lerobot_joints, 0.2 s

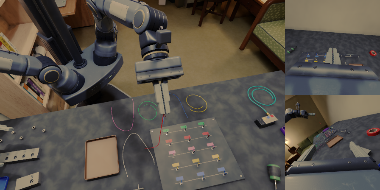R joints 95 18 14 102 64 98 64, 290 -498 955, 86 50 -7, 43 -80 -42, 110. L joints -46 54 -47 41 50 48 143, 692 -130 1136, 64 -58 -50, -67 -74 0, 2. Torso joints 391. Camera 781 -297 1467, -39 42 -82, 77 63 -5
{"right_j1.pos": 95.5, "right_j2.pos": 18.2, "right_j3.pos": 13.6, "right_j4.pos": 102.0, "right_j5.pos": 64.2, "right_j6.pos": 98.0, "right_j7.pos": 63.5, "right_grip.pos": 100, "left_j1.pos": -46.0, "left_j2.pos": 54.5, "left_j3.pos": -46.6, "left_j4.pos": 41.0, "left_j5.pos": 49.6, "left_j6.pos": 47.6, "left_j7.pos": 142.6, "left_grip.pos": 2, "t1.pos": 391.5}

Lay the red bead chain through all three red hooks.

{"right_j1.pos": 95.5, "right_j2.pos": 18.2, "right_j3.pos": 13.6, "right_j4.pos": 102.0, "right_j5.pos": 64.2, "right_j6.pos": 98.0, "right_j7.pos": 63.5, "right_grip.pos": 100, "left_j1.pos": -44.8, "left_j2.pos": 54.7, "left_j3.pos": -46.4, "left_j4.pos": 41.8, "left_j5.pos": 49.8, "left_j6.pos": 46.3, "left_j7.pos": 141.9, "left_grip.pos": 5, "t1.pos": 391.5}
